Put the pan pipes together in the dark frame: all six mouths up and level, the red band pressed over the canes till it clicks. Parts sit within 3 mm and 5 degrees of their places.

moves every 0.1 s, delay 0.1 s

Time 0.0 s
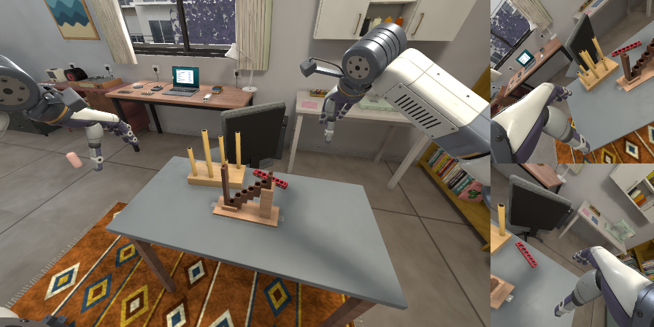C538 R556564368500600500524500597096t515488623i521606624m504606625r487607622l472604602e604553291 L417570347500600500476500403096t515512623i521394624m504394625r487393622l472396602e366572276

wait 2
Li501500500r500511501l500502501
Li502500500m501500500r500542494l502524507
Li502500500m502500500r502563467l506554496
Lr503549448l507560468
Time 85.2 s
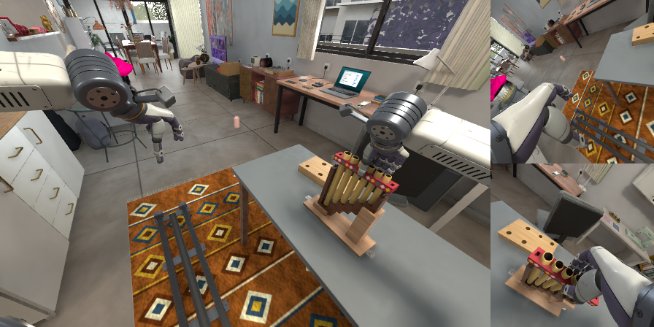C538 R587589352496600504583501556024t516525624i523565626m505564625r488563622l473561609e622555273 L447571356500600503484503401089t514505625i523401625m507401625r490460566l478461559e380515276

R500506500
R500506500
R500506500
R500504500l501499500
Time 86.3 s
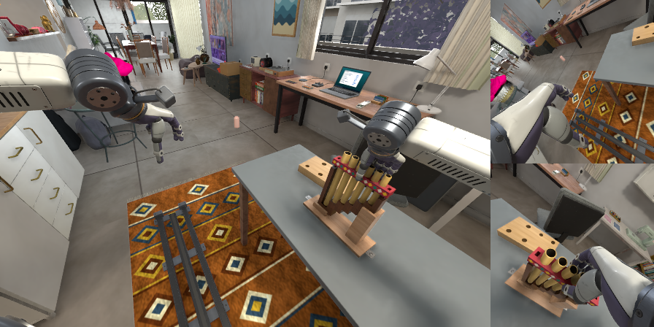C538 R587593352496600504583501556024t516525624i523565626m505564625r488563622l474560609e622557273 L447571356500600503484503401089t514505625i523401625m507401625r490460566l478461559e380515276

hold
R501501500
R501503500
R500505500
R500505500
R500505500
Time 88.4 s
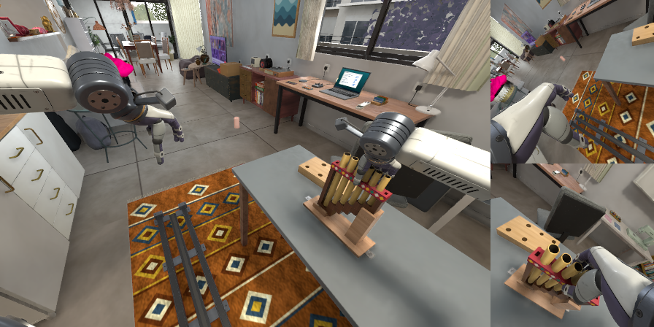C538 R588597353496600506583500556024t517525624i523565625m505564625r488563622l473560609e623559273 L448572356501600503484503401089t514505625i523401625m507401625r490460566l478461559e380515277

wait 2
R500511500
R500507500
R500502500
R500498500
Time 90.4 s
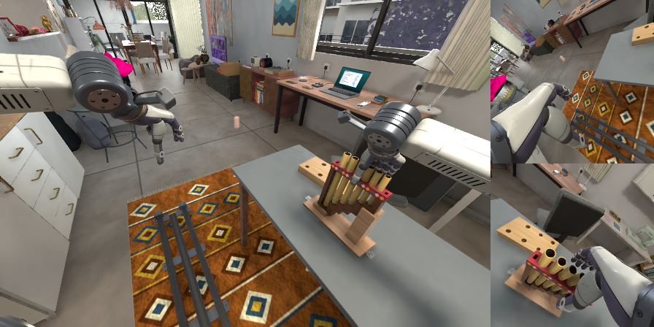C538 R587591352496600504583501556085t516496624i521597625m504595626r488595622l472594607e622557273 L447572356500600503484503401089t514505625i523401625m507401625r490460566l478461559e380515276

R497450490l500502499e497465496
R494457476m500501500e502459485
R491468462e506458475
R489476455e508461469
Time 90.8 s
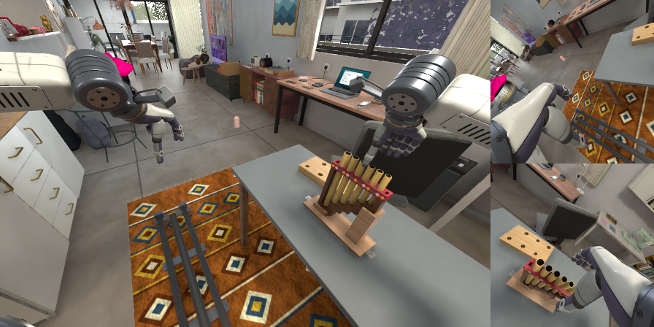C538 R586572347496600504583501556089t515494624i521598625m504599625r488600621l472598605e622543271 L447572356500600503484503401089t514505625i523401625m507401625r490460566l478461559e380515276

R490480457e505464470
R492486468e502471475
R495492480e500480483
R498497491e500489491
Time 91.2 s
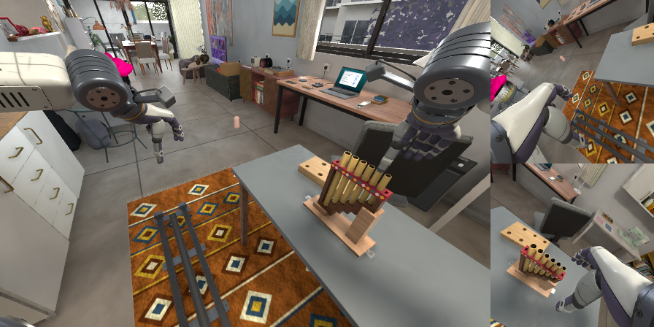C538 R582563331496600505583500556089t515495624i521598625m504599625r488600621l472598605e624529260 L447571356501600503484503401089t514505625i523401625m507401625r490460566l478461559e380515277

hold
hold
R500500500
hold
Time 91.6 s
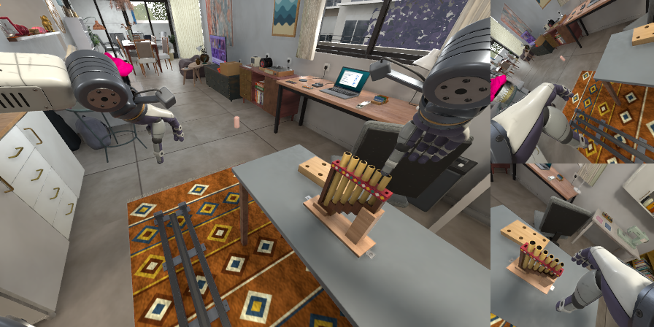C538 R582563329496600504583501556089t515495624i521598625m504599625r488600621l472598605e624526257 L447572356500600503484503401089t514505625i523401625m507401625r490460566l478461559e380515276

hold
hold
hold
hold
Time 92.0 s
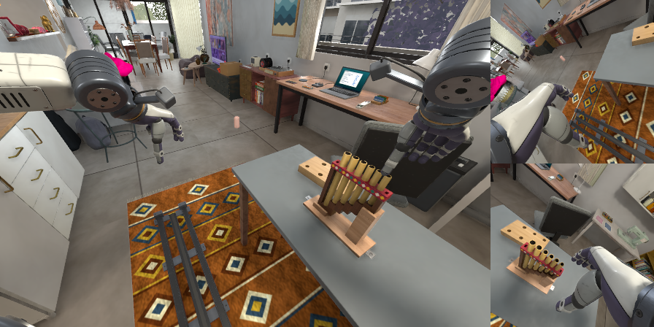C538 R582563329496600504583501556089t515495624i521598625m504599625r488600621l472598605e624526257 L447572356500600503484503401089t514505625i523401625m507401625r490460566l478461559e380515276

hold
hold
hold
hold
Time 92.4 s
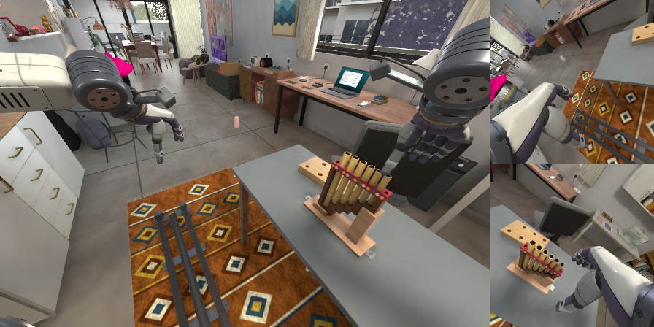C538 R582563329496600504583501556089t515495624i521598625m504599625r488600621l472598605e624526257 L447572356500600503484503401089t514505625i523401625m507401625r490460566l478461559e380515276

done
